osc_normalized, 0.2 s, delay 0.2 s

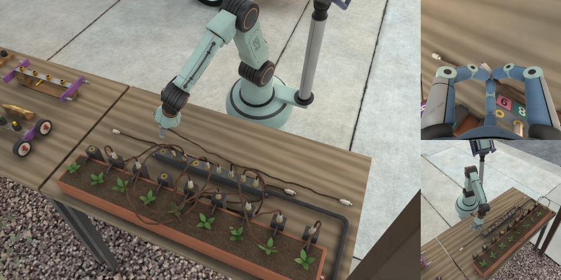R 375 -228 915, -14 -40 -91, 20 88 -42, 8, tips 0 -12 130, 11 6 133, -11 6 133. Base. Camera 1097 352 1908, -57 -30 -77, -43 90 -3

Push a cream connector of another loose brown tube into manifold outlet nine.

[0.080, 0.041, 0.066, 0.179, -0.046, -0.255, 1.00, 0.000, 0.000, 0.000, 0.000, 0.000, 0.000, -0.006, 0.005, 0.004, 0.000, 0.000, 0.000]
